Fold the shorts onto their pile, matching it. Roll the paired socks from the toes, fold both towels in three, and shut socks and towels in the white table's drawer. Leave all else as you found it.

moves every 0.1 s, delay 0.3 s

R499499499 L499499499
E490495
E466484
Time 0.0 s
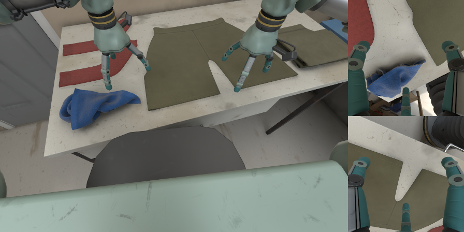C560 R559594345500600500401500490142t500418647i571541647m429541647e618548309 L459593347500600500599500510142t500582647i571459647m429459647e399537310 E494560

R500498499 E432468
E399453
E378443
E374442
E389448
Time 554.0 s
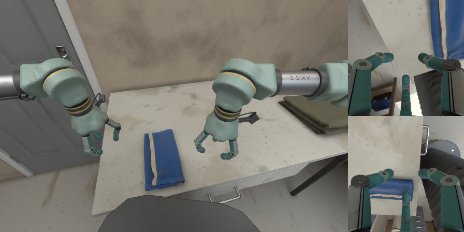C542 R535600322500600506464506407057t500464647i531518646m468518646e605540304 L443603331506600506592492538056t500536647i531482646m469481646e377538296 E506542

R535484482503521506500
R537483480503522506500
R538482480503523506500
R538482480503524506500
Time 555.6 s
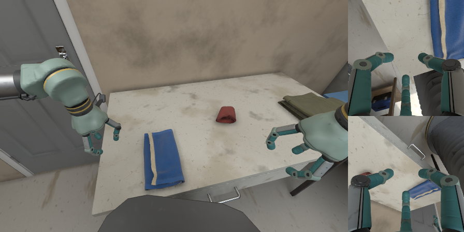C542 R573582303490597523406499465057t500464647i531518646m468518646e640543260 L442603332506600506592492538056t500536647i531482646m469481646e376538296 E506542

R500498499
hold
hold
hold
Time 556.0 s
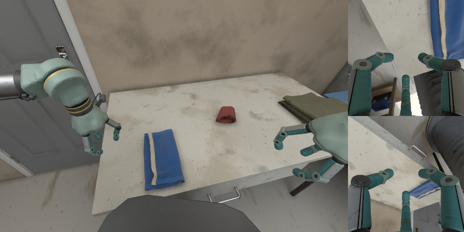C542 R575581302491597524405498469057t500464647i531518646m468518646e641543258 L442603332506600506592492538056t500536647i531482646m469481646e376538296 E506542

hold
R499499499
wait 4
B501495496
B504487488
B507477479
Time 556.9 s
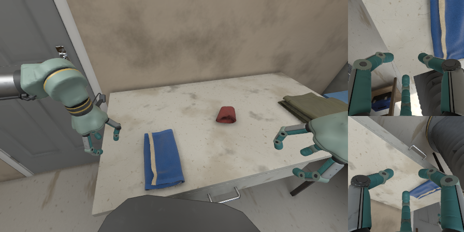C542 R575581302491597524405498469057t500464647i531518646m468518646e641543259 L442603332506600506592492538056t500536647i531482646m469481646e376538296 E506542

B509468471
B510459463
B512451456
B514444450
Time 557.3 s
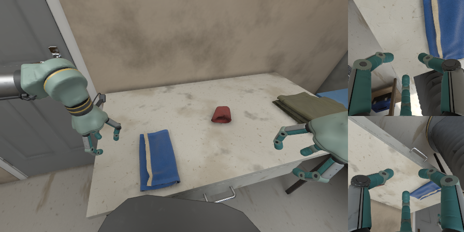C542 R575581302491597524405499469057t500464647i531518646m468518646e645544257 L443604332507600506592492538056t500536647i531482646m469481646e382538299 E506542

B515439445
B516435441
B516431438
B517429436
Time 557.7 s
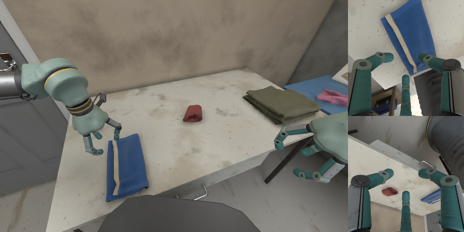C542 R575581302491597524405498469057t500464647i531518646m468518646e645543256 L443603332506600506592492538056t500536647i531482646m469481646e382538300 E506542

B516429436
B516430437
R499498498 B516432439
B515436442
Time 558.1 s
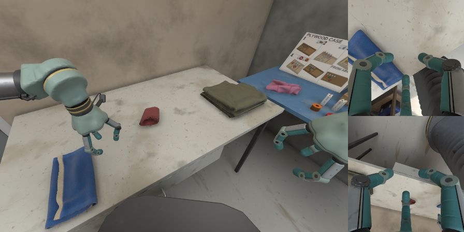C542 R575581302491597524405498469057t500464647i531518646m468518646e645543255 L443603331506600505592492538056t500536647i531482646m469481646e382538299 E506542

B514442447
B513448453
B512456460
R497498499500500500500 B509464468
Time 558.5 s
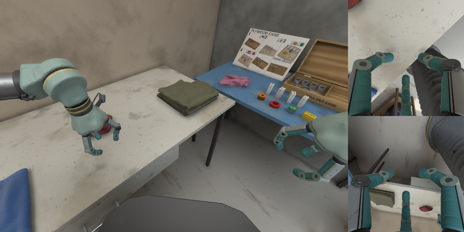C542 R574581302490597524405498469057t500464647i531518646m468518646e643543256 L442603331506600505592492538056t500536647i531482646m469481646e380538298 E506542

B507473476
B505482484
B503492492
B504497495
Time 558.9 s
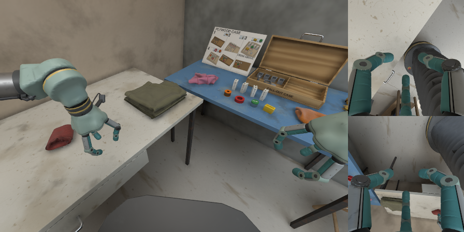C542 R574581302490597524405498469057t500464647i531518646m468518646e641543258 L442603331506600505592493538056t500536647i531482646m469482646e376538297 E506542

B509496492
R499499500 B517492486
B525488479
B532484472
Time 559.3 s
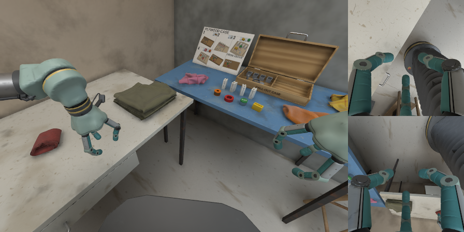C542 R574581302490597524405498469057t500464647i531518646m468518646e641543260 L442603332506600506592492538056t500536647i531482646m469481646e377538298 E506542

B538480466
B544477461
B548475457
B552473453
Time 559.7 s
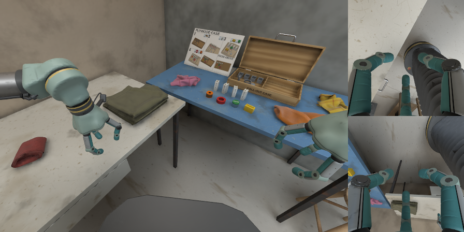C542 R575581303490597523405498469057t500464647i531518646m468518646e643544259 L443604332506600506592492538056t500536647i531482646m469481646e380538301 E506542

B556470450
B559468447
B560468446
B560468446
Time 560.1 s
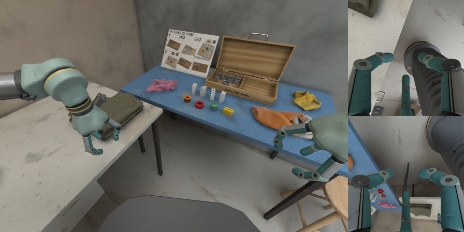C542 R575581303490597524405498469057t500464647i531518646m468518646e644543259 L443604332506600506592492538056t500536647i531482646m469481646e380538302 E506542

B560468447
B558468448
B556470450
B552472453
